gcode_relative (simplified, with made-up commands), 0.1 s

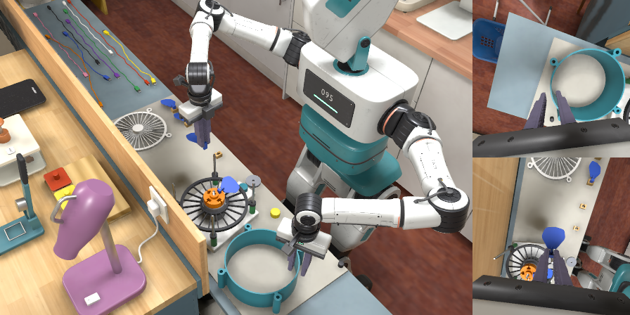R 453 -201 208, -1 1 -100, -99 -11 1, 12. L 466 279 119, 0 0 -100, 47 -88 0, 26. Base. Camera 1010 739 1272, -41 -56 -72, -81 58 1

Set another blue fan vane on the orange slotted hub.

T1 G91 G1 X11.1 Y20.8 Z4.9 A-0.3 B0.0 C0.6 S0.2
